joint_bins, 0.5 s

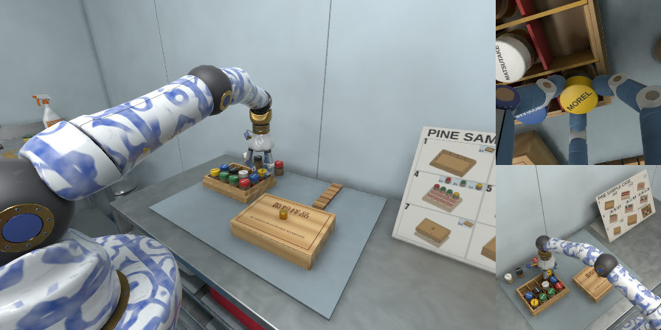R joints -4 69 25 42 -24 71 66, 691 146 920, 2 1 -100, 71 -71 1, 30, tips 0 -22 147, 19 12 146, -21 12 147. Torso joints 590. Base. Camera 69 -336 1282, 69 61 -39, 65 -76 -5

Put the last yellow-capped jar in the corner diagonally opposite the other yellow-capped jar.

128 128 128 128 128 128 128 60 128 116 132 139 135 133 115 137 134 128 128 128 128
